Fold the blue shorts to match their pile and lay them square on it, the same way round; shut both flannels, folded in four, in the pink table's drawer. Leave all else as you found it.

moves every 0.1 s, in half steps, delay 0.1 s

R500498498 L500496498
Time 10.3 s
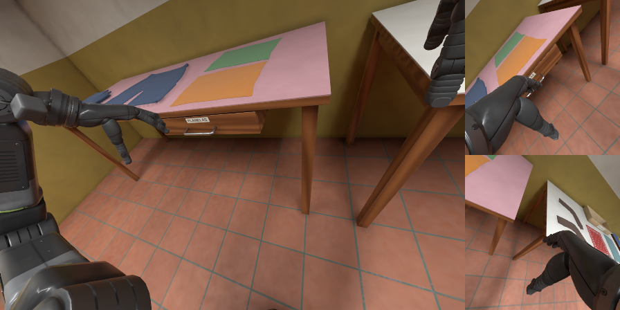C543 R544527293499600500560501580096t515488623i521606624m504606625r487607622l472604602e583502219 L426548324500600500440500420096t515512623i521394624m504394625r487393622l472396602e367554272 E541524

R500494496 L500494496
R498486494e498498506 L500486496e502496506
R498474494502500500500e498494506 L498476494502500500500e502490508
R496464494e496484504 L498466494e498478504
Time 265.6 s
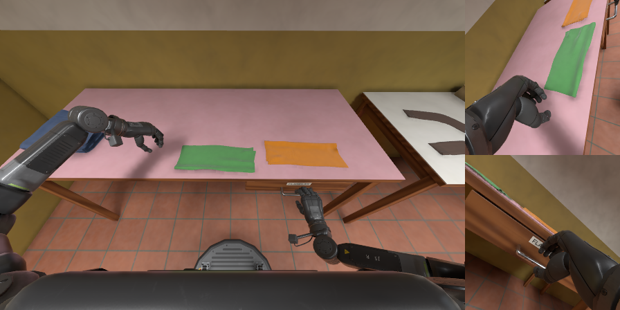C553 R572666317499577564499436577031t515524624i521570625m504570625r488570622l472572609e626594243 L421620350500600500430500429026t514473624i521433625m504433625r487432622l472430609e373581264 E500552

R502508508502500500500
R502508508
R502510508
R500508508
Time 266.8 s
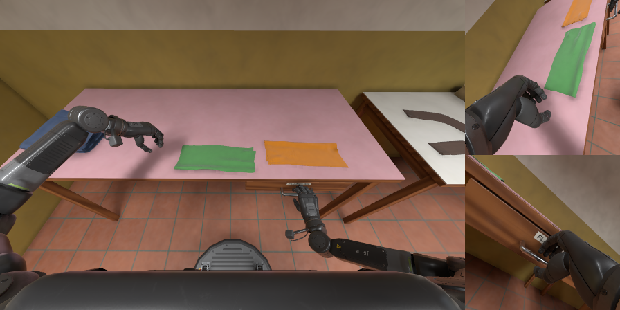C553 R572672322499576565499435576031t515524624i521570625m504570625r488570622l472572609e623599245 L421620350500600500430500429026t514473624i521433625m504433625r487432622l472430609e373581264 E500552

R502504504
R500502504
hold
hold
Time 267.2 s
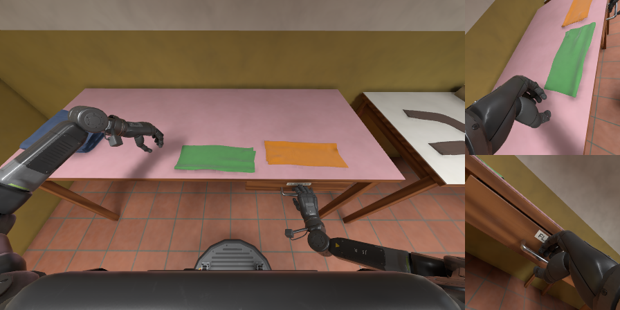C553 R572673323499576565499435576031t515524624i521570625m504570625r488570622l472572609e623599245 L421620350500600500430500429026t514473624i521433625m504433625r487432622l472430609e373581264 E500552

hold
Rt500505500i500495500m500495500r500495500l500495500
hold
Rt500505500i500495500m500494500r500494500l500495500
Rt500504500i500495500m500494500r500494500l500494500
Rt500504500i500495500m500494500r500494500l500494500
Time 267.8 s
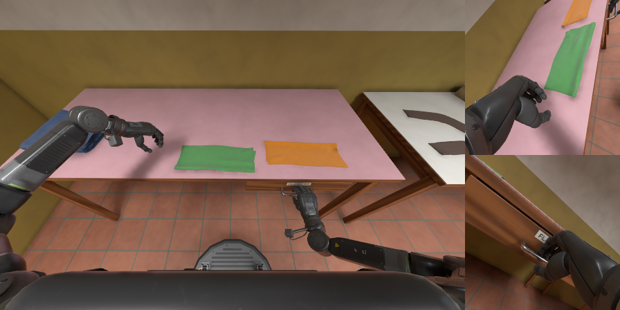C553 R572673323499576565499435576020t515529624i521564625m504564626r488564622l472567609e623599245 L421620350500600500430500429026t514473624i521433625m504433625r487432622l472430609e373581264 E500552

Rt500504500i500495500m500494500r500494500l501494500
Rt500504500i500495500m500494500r500494500l501494500
Rt500505500i500495500m500494500r500494500l500494500
Rt500505500i500495500m500494500r500499499l500494500
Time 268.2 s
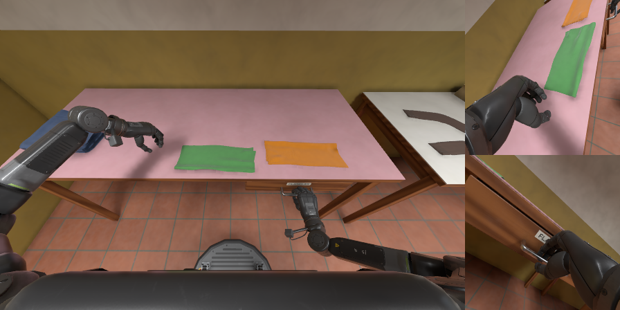C553 R572673323499576565499435576008t515534624i521558625m504556626r488558622l473558609e623599245 L421620350500600500430500429026t514473624i521433625m504433625r487432622l472430609e373581264 E500552

Rt500505500i500495500m500499499l500495500
Rt500501500i500495500m500498499r500498499l500498500
Rt501514495i500493497m500495497r500497499l501498499
R500500498500502502500t503528487i499486493m501490496r500496498l501497499
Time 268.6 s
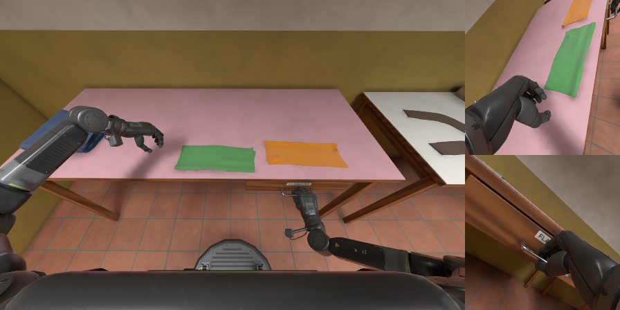C553 R572673323499576565499435576003t515536625i521555627m504554626r488557622l472555610e623599245 L421620350500600500430500429026t514473624i521433625m504433625r487432622l472430609e373581264 E500552

Rt505537480i498481490m501488494r501494498
Rt504535481r501495498
Rl501496499
R500496496500500502500r500495498
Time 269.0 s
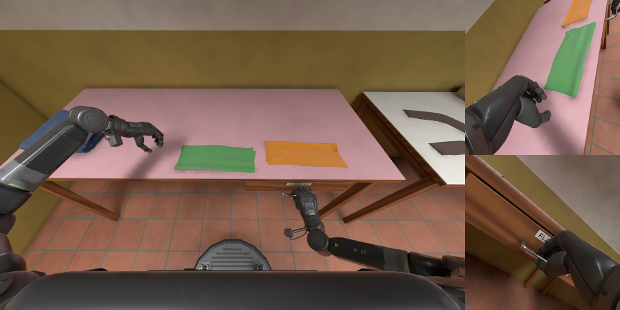C553 R572673323500576565499435576000t516540624i524552625m504551625r487556622l473555610e623600245 L421621350500600500430500429026t514473624i521433625m504433625r487432622l472430609e373581263 E500552

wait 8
Ri496482491l500495498
hold
hold
hold
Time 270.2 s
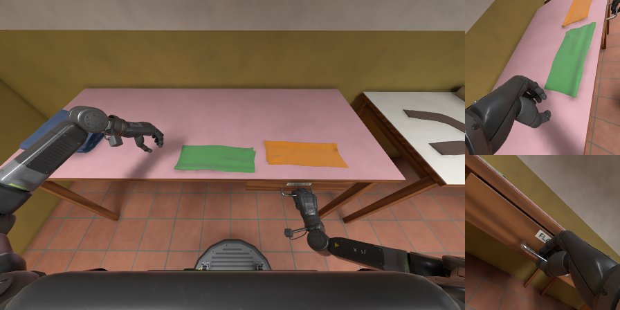C553 R572673323500576565499436576000t515540624i519553625m504551625r487556622l472555609e623600245 L421621350500600500430500429026t514473624i521433625m504433625r487432622l472430609e373581263 E500552

Rl501497499
R502496494
R502496492
R501496488
R501496484
R501496478
R499494472
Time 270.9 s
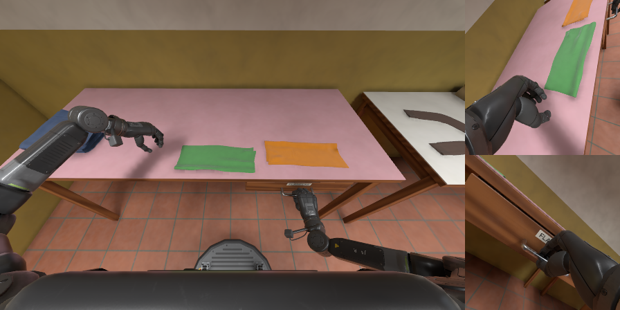C553 R572673322500576565499435576000t515540623i519553625m504551625r487556622l472555609e623599244 L421621350500600500430500429026t514473624i521433625m504433625r487432622l472430609e373581263 E500552

R498494466
R500496462
R500496460
R500496458
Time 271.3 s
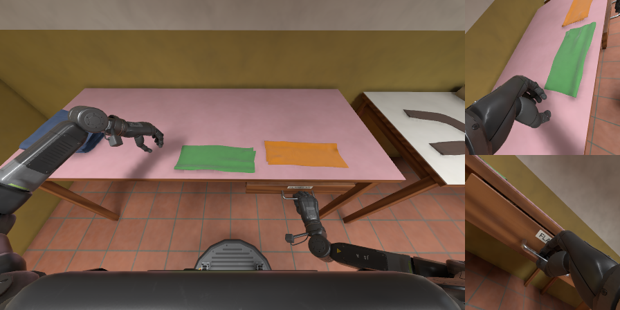C553 R572673317500576565499435576000t515540623i519553625m504551625r487556622l472555609e623599242 L421621350500600500430500429026t514473624i521433625m504433625r487432622l472430609e373581263 E500552

R500494458
R500494460 L502498498
R500496460
R500496460
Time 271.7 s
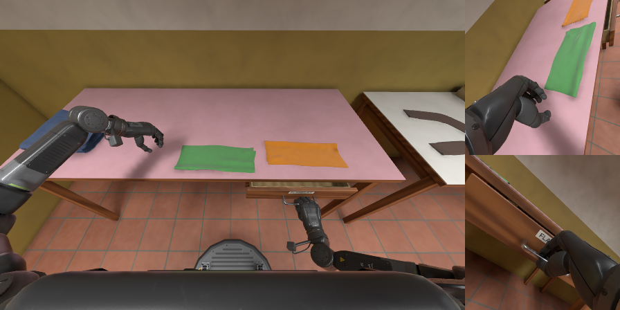C553 R572673310500576565499435576000t515540623i519553625m504551625r487556622l472555609e624598240 L421621350500600500430500429026t514473624i521433625m504433625r487432622l472430609e373581263 E500552

R500496460
R500496460
R500496460
R500496460
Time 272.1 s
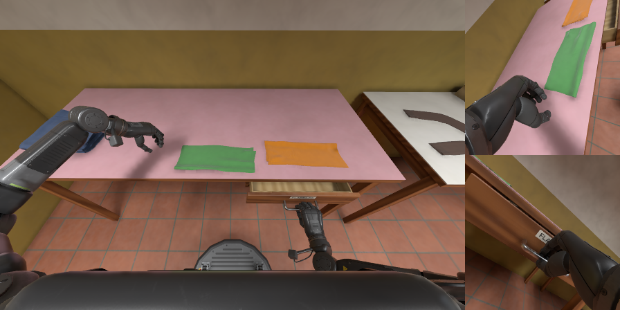C553 R572673305500576565498435576000t515540623i519553625m504551625r487556622l472555609e625597238 L421621350500600500430500429026t514473624i521433625m504433625r487432622l472430609e373581263 E500552

R500496460
R500496460
R500496458
R500496460
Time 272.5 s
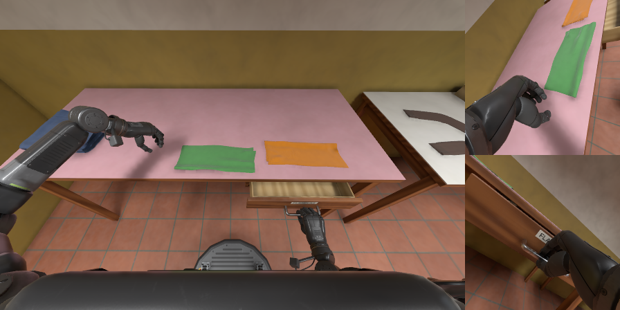C553 R572673299500576565498435576000t515540623i519553625m504551625r487556622l472555609e625597235 L421621350500600500430500429026t514473624i521433625m504433625r487432622l472430609e373581263 E500552

R500496460
R500496460
R500496460
R500496458
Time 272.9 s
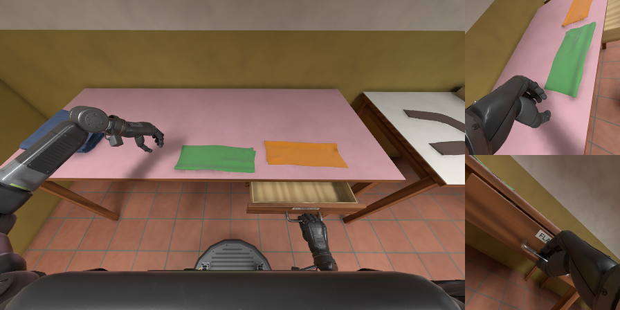C553 R572673293500576565498435576000t515540623i519553625m504551625r487556622l472555609e625596233 L421621350500600500430500429026t514473624i521433625m504433625r487432622l472430609e373581263 E500552

R500496458
R500496460
R500496460
R500496460
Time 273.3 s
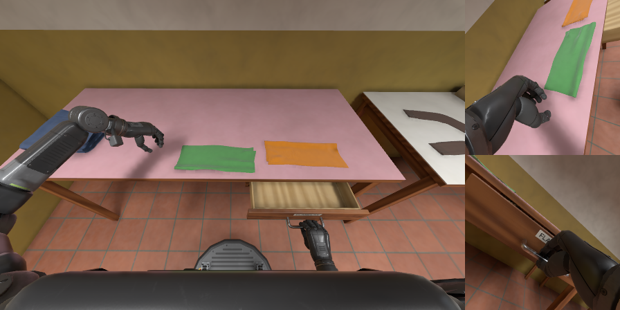C553 R572673286500576565498435576000t515540623i519553625m504551625r487556622l472555609e626596231 L421621350500600500430500429026t514473624i521433625m504433625r487432622l472430609e373581263 E500552

R500496460
R500496460
R500496464
R501496470
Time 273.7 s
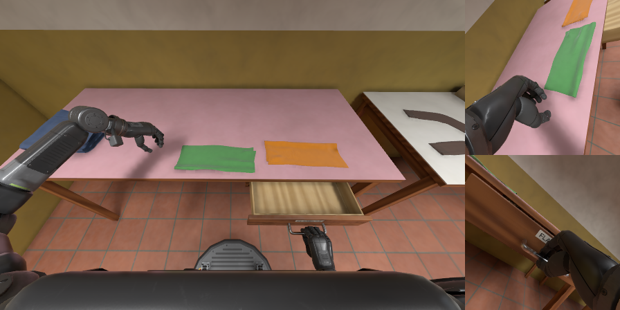C553 R572673281500576565498435576000t515540623i519553625m504551625r487556622l472555609e626596229 L421621350500600500430500429026t514473624i521433625m504433625r487432622l472430609e374581264 E500552

R501496476
R501496482
R503496486
hold
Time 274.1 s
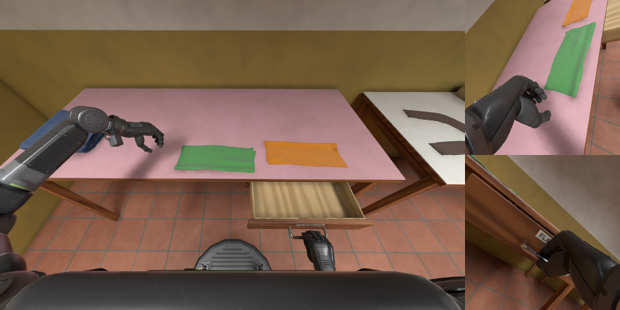C553 R572673279500576565498435576000t515540623i519553625m504551625r487556622l472555609e626596229 L421621350500600500430500429026t514473624i521433625m504433625r487432622l472430609e373581264 E500552

hold
hold
R501496488
R501496482
R501496474
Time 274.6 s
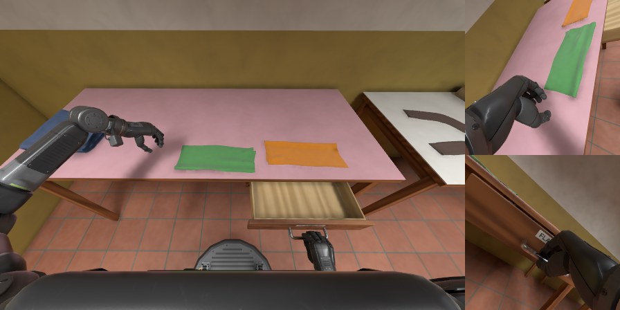C553 R572673278500576565498435576000t515540623i519553625m504551625r487556622l472555609e626596228 L421621350500600500430500429026t514473624i521433625m504433625r487432622l472430609e374581264 E500552

R500496468
R500496464
R502496462
R502496460
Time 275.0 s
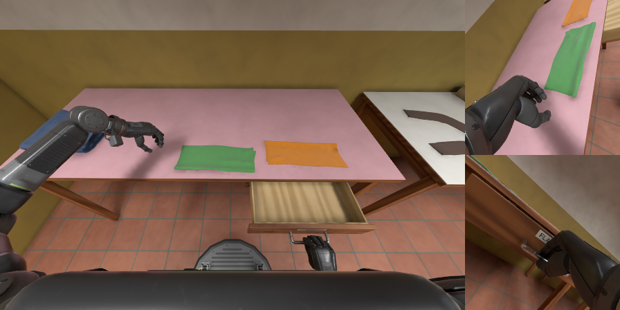C553 R572673273500576565498435576000t515540623i519553625m504551625r487556622l472555609e625596227 L421621350500600500430500429026t514473624i521433625m504433625r487432622l472430609e373581264 E500552

R500496460
R500496460
R502496460
R502496460
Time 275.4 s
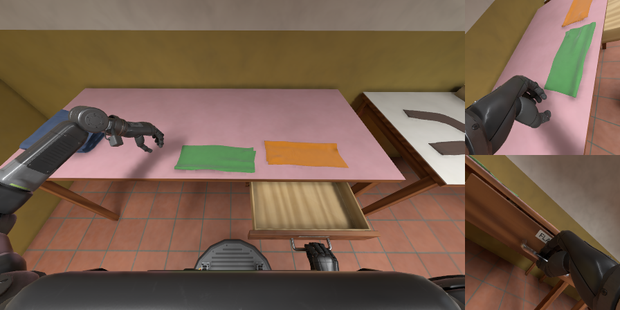C553 R572673267500576565498435576000t515540623i519553625m504551625r487556622l472556609e625596225 L421621350500600500430500429026t514473624i521433625m504433625r487432622l472430609e373581264 E500552

R502496460
R502496460
R502496458
R502496460
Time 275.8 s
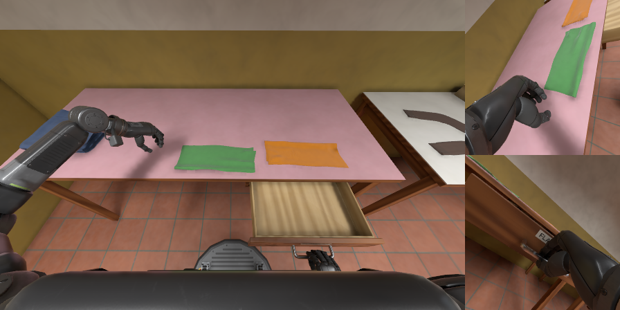C553 R572673261500576565498435576000t515540623i519553625m504551625r487556622l472555609e625596222 L421621350500600500430500429026t514473624i521433625m504433625r487432622l472430609e374581264 E500552

R502496460
R502496460
R502496462
R502496466
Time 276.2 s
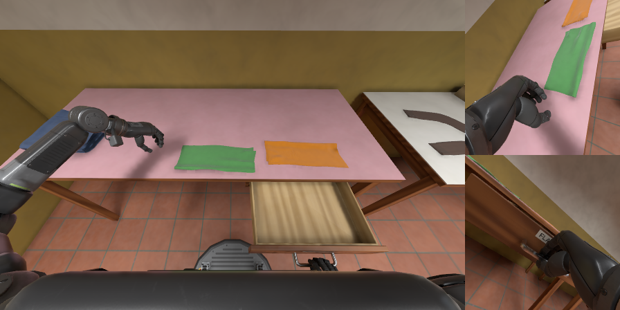C553 R572673256500576565498435576000t515540623i519553625m504551625r487556622l472556609e624596220 L421621350500600500430500429026t514473624i521433625m504433625r487432622l472430609e374581264 E500552

R502496468
R503496472
R503496474
R503496480
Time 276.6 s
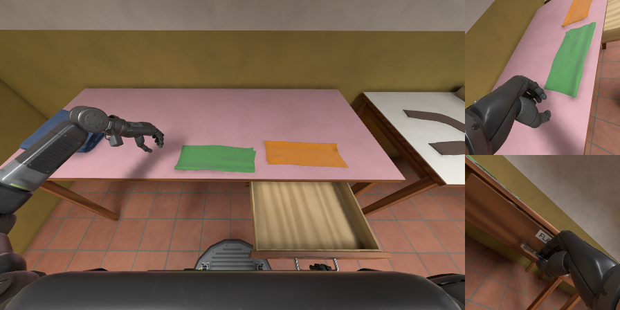C553 R572673252500576565498435576000t515540623i519553625m504551625r487556622l472556609e623597219 L421621350500600500430500429026t514473624i521433625m504433625r487432622l472430609e374581264 E500552

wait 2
R504496490
hold
R502500500500500500500
hold
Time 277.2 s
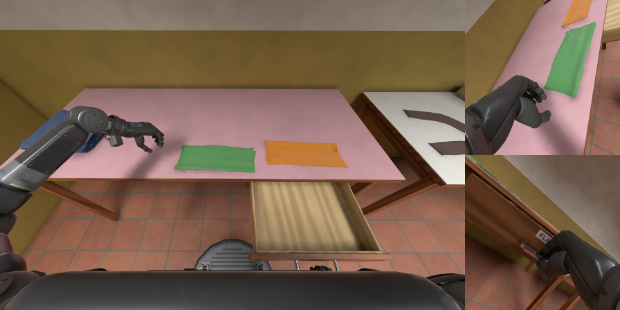C553 R572674251500576565498435576000t515540623i519553625m504551625r487556622l472555609e623597219 L421621350500600500430500429026t514473624i521433625m504433625r487432622l472430609e374581264 E500552

hold
hold
R500500502500500500500
hold
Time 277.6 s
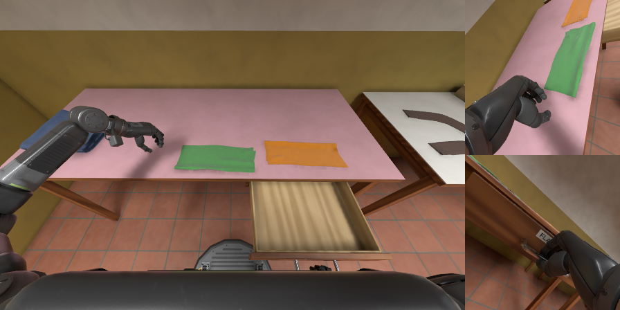C553 R572674252501576565496435576000t515541623i519553625m504551625r487556622l472555609e623597219 L421621350500600500430500429026t514473624i521433625m504433625r487432622l472430609e374581264 E500552

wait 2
Rt504531484l501498500
Rt502516494i500491497m500496498r500498499l501499500
Rt500499500i500501500m500501500r500501500l500499500
Rl500500499
R502498500t500499500i500502500m500502500r500502500l500502500
Rt500499500i500502500m500502500r500502500
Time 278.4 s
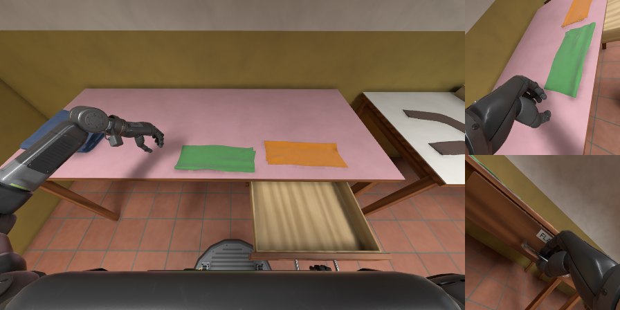C553 R572674252501576565497435576001t515538624i519555625m504553625r487558621l472558610e623597219 L421620350500600500430500429026t514473624i521433625m504433625r487432622l472430609e373581264 E500552

Rt500497500i500503500m500503500r500504500l500502500
Rt500490500i500509500m500512500r500508500l499509500
Rt500486500i501514500m500514499r501509500l500510500
Ri501511500m500513500r500509500l500508500
Ri501506500r500506500l501507499
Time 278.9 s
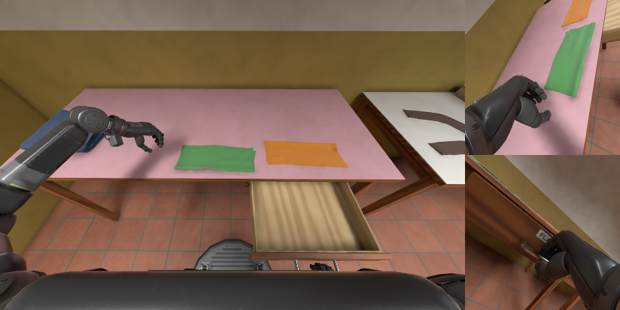C553 R572674252501576565497435576027t515526624i520568625m504567625r487567621l472568610e623597219 L421620350500600500430500429026t514473624i521433625m504433625r487432622l472430609e373581264 E500552

Rt500498501
Rl500503500
Ri501500500
hold
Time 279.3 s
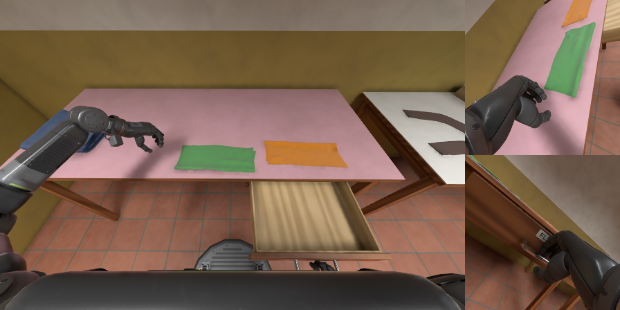C553 R572674252501576565497435576031t515523625i521570625m504570625r487571622l472572609e623597219 L421620350500600500430500429026t514473624i521433625m504433625r487432622l472430609e373581264 E500552

hold
R501486482498502506500
R502472464498504508500 L502500504498502500500
R504458454498504508500 L504500506
R504446460500502506500 L506500508500504500500
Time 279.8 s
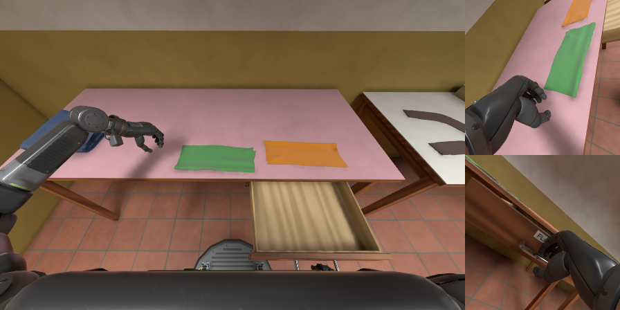C553 R573670247499577564501436577031t515524625i521570625m504570625r487571622l472572609e624594217 L421620351500600500429500429026t514473624i521433625m504433625r487432622l472430609e374581265 E500552

R507426482508500502500 L508500510500506500500
R508416504516500499500 L510500510500508500500
R504442510 L508500508
R502476506506500502500
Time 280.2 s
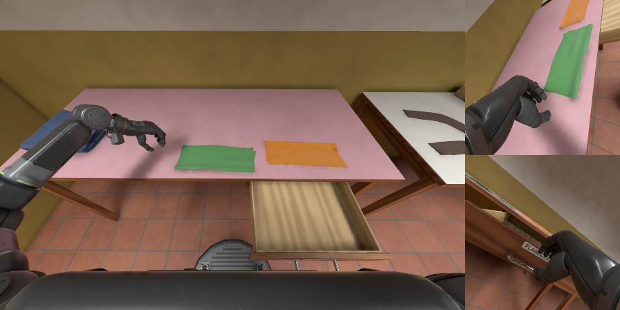C553 R574655244498572569502431572031t515524625i521570625m504570625r487571622l472572609e628587218 L423621352500600500426500432026t514473624i521433625m504433625r487432622l472430609e375582267 E500552

hold
R500498502502500500500 L500500500
hold
hold
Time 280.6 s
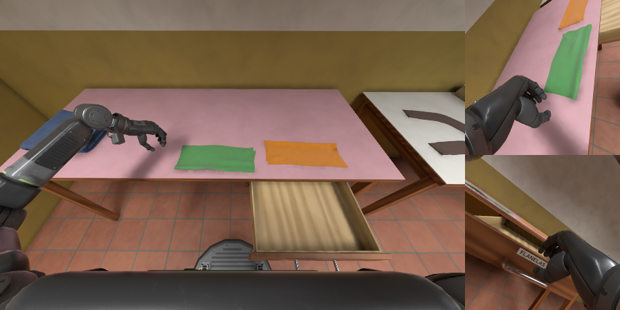C553 R574654244498571570502430571031t515524625i521570625m504570625r487571622l472572609e628587218 L423621352500600500426500432026t514473624i521433625m504433625r487432622l472430609e375582267 E500552

hold
R500500502
R500500502 L500500504
L502502504
R500500504 L502502504
hold
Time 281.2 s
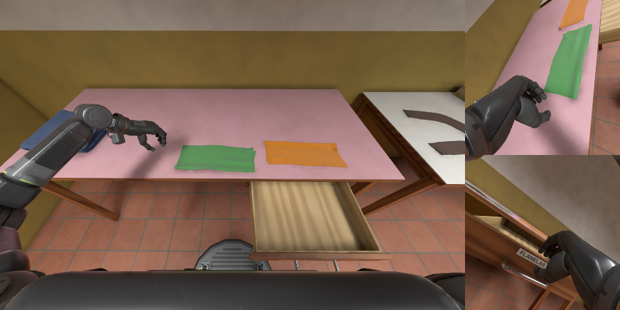C553 R574654245498571570502430571031t515524625i521570625m504570625r487571622l472572609e628587218 L423621352500600500426500432026t514473624i521433625m504433625r487432622l472430609e375583268 E500552

hold
hold
R503466520510500500500t500495499i500506500m500506500r500505500l500505500 L506500504500504500500t501507500i500494500m500494500r500494500l500494500
R506436540518500499500t500489499i500511500m500511500r500511500l501509500 L514500507500508500500t501512500i500488500m500488500r500489500l500489500
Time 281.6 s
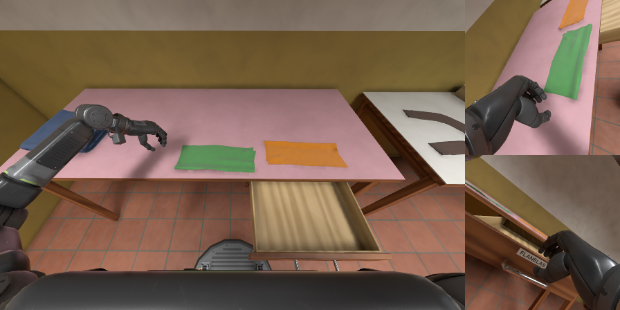C553 R574652246498570572502428570034t515523625i521571625m504571625r487572622l472574609e629587219 L423621353500600500426500433028t515475624i521431625m504431625r487431622l472429609e376583268 E500552

R507436558514498499500t500485500i500515500m500516500r500514500l500516500 L519500511500512500500t500516500i500484500m500484500r500485500l500484500
R503452570504494500500t500484500i500515500m500515500r500515500l500513499 L521502511500512500500t500517500i500483500m500483500r500483500l500484499
R500464584498492500500m500510500 L523502511500512500500t500513500i500488500m500488500r500487500l500489498
R499468596496490500500l500504499 L523502511500512500500
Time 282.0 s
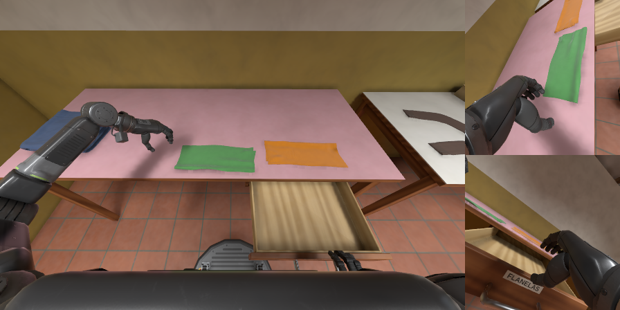C553 R574642259496566575500425566069t515505624i521589625m504589625r487589622l473588610e633579225 L427621354500600500421500439068t515494624i521411625m504411625r487411622l472408608e378584272 E500552

R497472608496490500500t500498500 L525502513500514500500
R495476614496490500500 L525502515500514500500
R491480617496492500500 L527502513498512500500
R489480617496492500500 L527502513500512500500
